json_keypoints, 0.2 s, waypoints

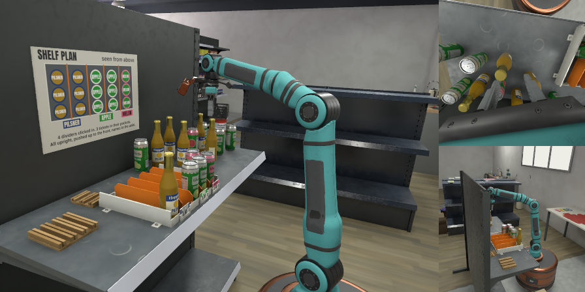R 628 -255 246, 0 1 -100, -30 95 1, 51. Base. Camera 98 1011 460, 34 -90 -26, -93 -36 4
{"arm": {"points": [627.6, -256.5, 365.5, 638.6, -289.1, 245.2, 617.2, -221.6, 245.8]}, "base": [0.0, 0.0, 0.000]}

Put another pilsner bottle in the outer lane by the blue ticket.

{"arm": {"points": [631.8, -280.7, 368.4, 642.6, -314.4, 248.4, 620.8, -247.0, 248.4]}, "base": [0.0, 0.9, 0.000]}
